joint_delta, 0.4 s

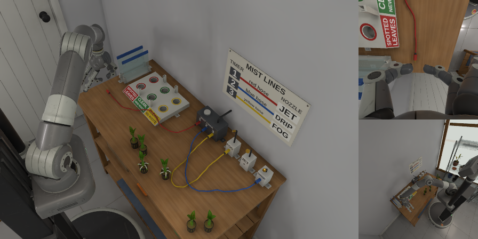R joints -53 54 20 72 -37 67 -136, 349 612 136, 0 0 -100, -97 -24 0, 22, tips 0 -24 158, 30 124 157, 0 22 160, -30 124 157. Torso joints 876. Camera 239 -674 1258, 25 59 -77, 92 -39 0

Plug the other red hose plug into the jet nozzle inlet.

R480579474456516451523501t500500500i500500500m500500500r500500500 T501
